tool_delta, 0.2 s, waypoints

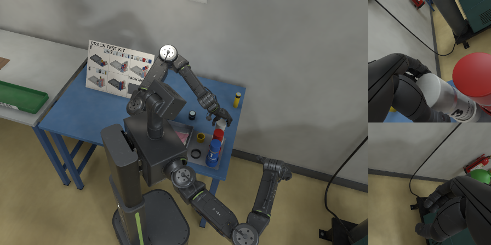R 483 1143 637, 0 100 0, 87 -1 50, 27, tips 13 20 104, 17 59 105, 3 59 105, -10 59 102, -23 61 92. L 265 1192 963, 0 100 0, -100 0 -7, 66, tips 13 0 104, 18 -79 105, 3 -79 105, -11 -77 102, -24 -79 90. Base. Camera 1356, 5 78 63, 100 -6 0

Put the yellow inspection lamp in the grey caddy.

R500500500500500500501t500500500i500500500m500500500r500500500l500500500 L500500500500500500498t500499500i499501500m500501500r501499500l500500500 B500500500
